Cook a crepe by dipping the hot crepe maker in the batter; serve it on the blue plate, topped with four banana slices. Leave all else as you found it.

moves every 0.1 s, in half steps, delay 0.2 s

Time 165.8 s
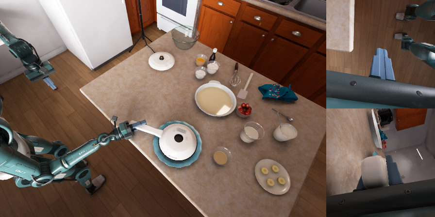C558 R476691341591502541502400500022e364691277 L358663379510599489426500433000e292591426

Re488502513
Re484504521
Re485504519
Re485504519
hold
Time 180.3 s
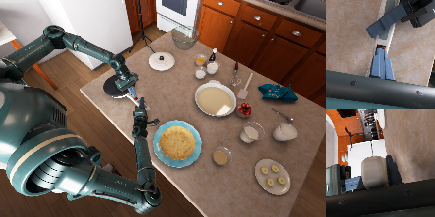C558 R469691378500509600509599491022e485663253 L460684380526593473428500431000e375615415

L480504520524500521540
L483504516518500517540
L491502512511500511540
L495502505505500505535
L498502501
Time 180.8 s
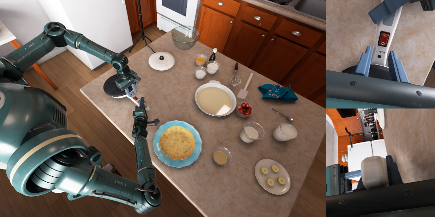C558 R469691378500509600509599491022e485663253 L456684385510599489428500431035e380610411

L501506498
L501512498
L501524496
L503534497e510512494
L503540495
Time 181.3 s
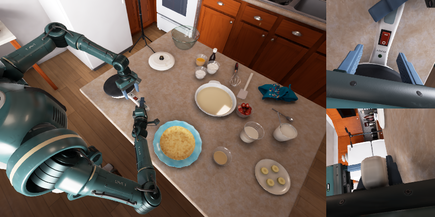C558 R469691378500509600509599491022e485663253 L455686385509599491428500431066e381610411

L505538495
L503528497
L502516499
L500508500
hold
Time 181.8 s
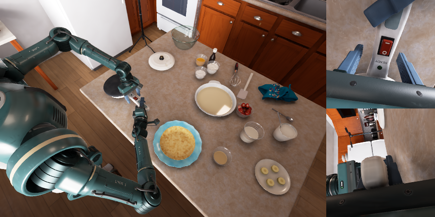C558 R469691378500509600509599491022e485663253 L456695384509599491428500430066e384614409

hold
L498498499500500500460
L501498498500500500460
L501500498500500500460
L500500500500500500460
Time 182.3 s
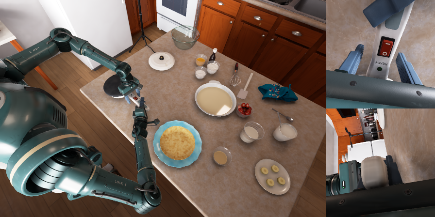C558 R469691378500509600509599491022e485663253 L456696384509599491428500431063e384615409

L500500500500500500460
L499500502500500500490
L500500500500500500490
L500500500500500500490
R496494499503500503500
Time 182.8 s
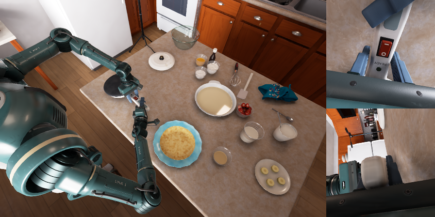C558 R470691378500509600509599491022e484663253 L456696384509599490428500431040e384615409

hold
hold
hold
hold
R498496501499500498538
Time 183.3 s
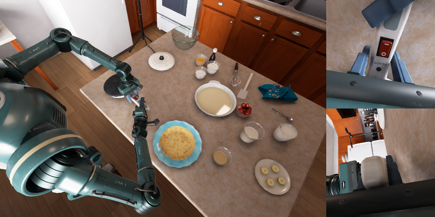C558 R469691378500509600509599491022e484663253 L456696384509599490428500431040e384615409

hold
hold
R498502499501500502500
hold
hold
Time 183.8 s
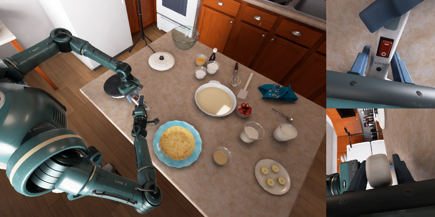C558 R469690378500510600510599490049e485662253 L456696384508599491428500431040e384615409

hold
hold
R502500494
R500500485
R499498471
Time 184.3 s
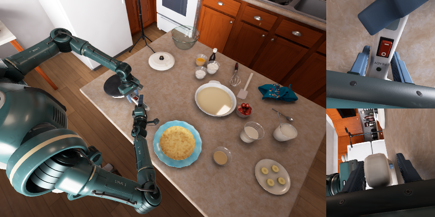C558 R469690378500509600510599491060e485663253 L456696384509599491428500431040e384615409

R500494454
R500494438e509464451
R498492429
R499492425
R499490425
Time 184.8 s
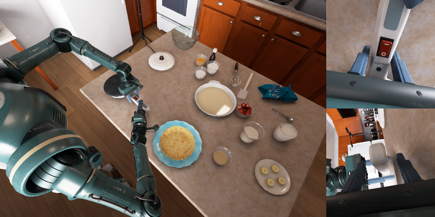C558 R469689367500510600510599491060e485658245 L456696384509599491428500431040e384615409

R499480432
R499466442
R499462458 L501498502500498500500
R498466475 L504496507500494500500
R499478487 L512496518500488500500
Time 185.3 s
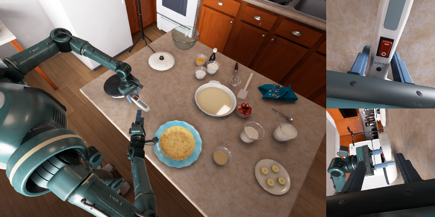C558 R469684349500510600510599490060e487644231 L456696384509599491428500431040e384615409

L521496528500478500500
L529498539500470500500
L533498548500464500500
L534500552502462501500e518504486
L531504556503462503500e524506481
